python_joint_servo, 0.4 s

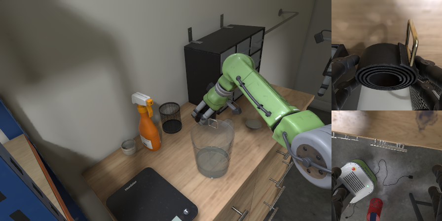R joints -24 39 31 52 113 164 167, 596 57 179, 2 12 -99, 83 -56 -5, 126, tips 18 -74 147, 18 74 147, -18 74 147, -18 -74 147. L joints 16 13 49 42 139 91 91, 662 430 58, 36 35 -86, -70 72 0, 74, tips 19 44 146, 18 -47 147, -18 -47 147, -18 43 146. Torso joints 727. Camera 31 494 535, 81 11 -57, 4 -99 -14
right.servo_j([-0.412, 0.674, 0.548, 0.914, 1.969, 2.854, 2.920])
right.gripper.move(0.126)
right.move_thumb(0.018, -0.074, 0.147)
right.move_index(0.018, 0.074, 0.147)
right.move_middle(-0.018, 0.074, 0.147)
right.move_ring(-0.018, -0.074, 0.147)
left.servo_j([0.286, 0.219, 0.854, 0.737, 2.429, 1.592, 1.582])
left.gripper.move(0.074)
left.move_thumb(0.019, 0.044, 0.146)
left.move_index(0.018, -0.047, 0.147)
left.move_middle(-0.018, -0.047, 0.147)
left.move_ring(-0.018, 0.043, 0.146)
torso.move(0.727)

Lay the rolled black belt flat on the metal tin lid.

right.servo_j([-0.413, 0.679, 0.516, 0.936, 1.987, 2.835, 2.938])
left.servo_j([0.203, -0.022, 1.018, 0.902, 2.432, 1.689, 1.432])
left.gripper.move(0.059)
left.move_thumb(0.018, 0.027, 0.144)
left.move_index(0.018, -0.020, 0.143)
left.move_middle(-0.018, -0.022, 0.144)
left.move_ring(-0.018, 0.016, 0.141)
torso.move(0.732)
